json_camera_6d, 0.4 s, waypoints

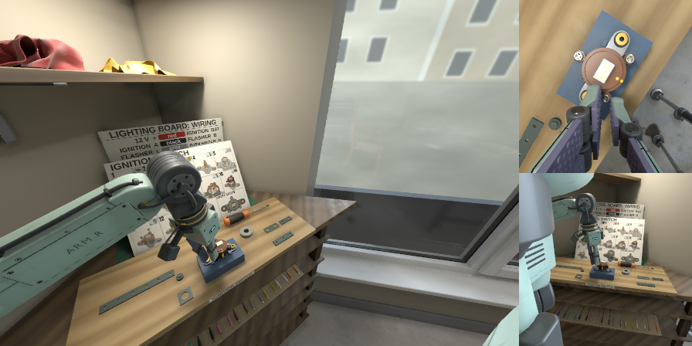R -124 201 435, 7 80 60, 91 19 -37, 8. Base. Camera 484, 0 -88 -47
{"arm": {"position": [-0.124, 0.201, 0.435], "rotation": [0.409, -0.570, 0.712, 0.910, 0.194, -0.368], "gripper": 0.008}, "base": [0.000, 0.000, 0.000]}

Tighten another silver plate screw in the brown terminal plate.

{"arm": {"position": [-0.120, 0.201, 0.434], "rotation": [0.008, -0.612, 0.791, 1.000, 0.002, -0.009], "gripper": 0.012}, "base": [0.000, 0.000, 0.000]}
